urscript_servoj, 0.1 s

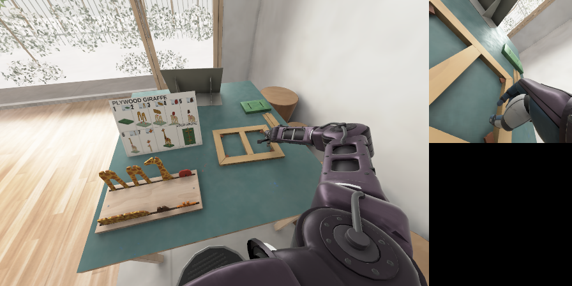R joints 71 66 -113 68 39 -29 72, 497 -529 838, -3 -18 -98, 89 -45 6, 11, tips 13 23 105, 12 57 106, 5 36 62, -8 34 55, -18 33 50. Torso joints 723. Base. Head -24 48. Camera 123 -36 1443, 61 -27 -75, -41 -91 0
servoj([1.2342, 1.1590, -1.9642, 1.1862, 0.6782, -0.5003, 1.2613])
rq_move(220)
set_thumb([0.013, 0.023, 0.105])
set_index([0.012, 0.057, 0.106])
set_middle([0.005, 0.036, 0.062])
set_ring([-0.008, 0.034, 0.055])
set_little([-0.018, 0.033, 0.050])
set_torso([0.723])
set_base([0.000, 0.000, 0.0000])
set_head([-0.4205, 0.8395])

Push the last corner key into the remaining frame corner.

servoj([1.3433, 1.1723, -2.0356, 1.2328, 0.7333, -0.5384, 1.2215])
rq_move(219)
set_index([0.013, 0.057, 0.106])
set_middle([0.005, 0.037, 0.062])
set_head([-0.4175, 0.8395])
